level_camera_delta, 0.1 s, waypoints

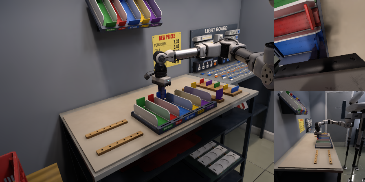R 106 407 952, 0 100 0, -55 0 84, 4. Base. Camera 484, -3 36 93, 100 9 0

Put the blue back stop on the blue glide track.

R500500500500500500514 B500499500
